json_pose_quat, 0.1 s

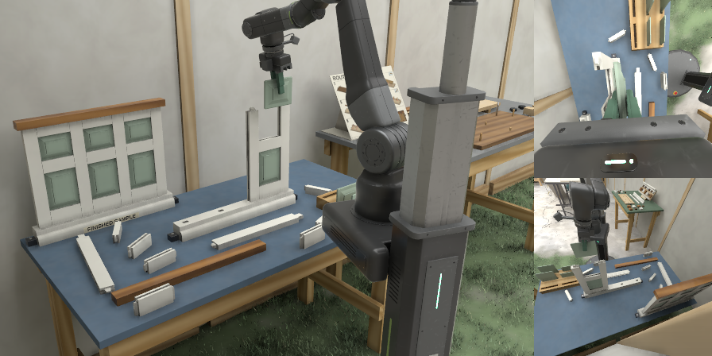R 580 115 451, 7 -16 -98, -94 -35 -1, 12. Base. Camera -1065 682 821, 89 -28 -37, -30 -95 0
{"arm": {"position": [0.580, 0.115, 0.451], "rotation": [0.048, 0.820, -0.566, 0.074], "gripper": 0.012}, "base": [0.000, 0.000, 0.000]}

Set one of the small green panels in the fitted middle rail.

{"arm": {"position": [0.601, 0.123, 0.449], "rotation": [0.049, 0.820, -0.566, 0.074], "gripper": 0.000}}
